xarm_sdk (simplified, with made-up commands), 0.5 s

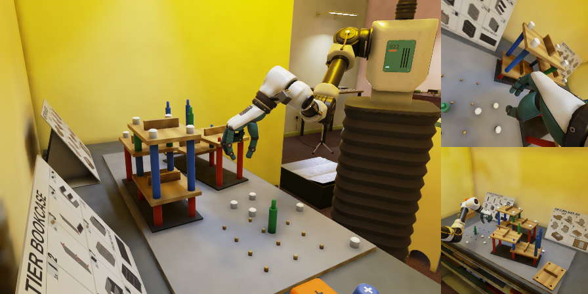R 603 -377 187, -1 0 -100, 56 -83 0, 30, tips 15 25 124, 24 69 126, 6 70 125, -10 40 66, -21 39 59. Base. Camera 1335 -77 450, -86 -43 -30, -45 89 1
arm.set_servo_cartesian([602.6, -377.4, 186.9, -179.8, 0.3, 33.8])
arm.set_gripper_position(264)
arm.move_thumb(15.1, 24.5, 124.5)
arm.move_index(23.9, 68.9, 125.8)
arm.move_middle(6.5, 69.7, 125.0)
arm.move_ring(-9.6, 40.2, 65.6)
arm.move_little(-21.5, 39.5, 59.2)
base.move(0.0, 0.0, 0.0)

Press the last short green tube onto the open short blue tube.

arm.set_servo_cartesian([657.4, -278.9, 142.5, -180.1, 0.0, 38.6])
arm.move_thumb(15.1, 24.6, 124.5)
arm.move_middle(6.5, 70.0, 124.9)
arm.move_ring(-9.7, 40.2, 65.3)
arm.move_little(-20.7, 38.9, 59.3)
base.move(-0.1, 0.0, 0.0)
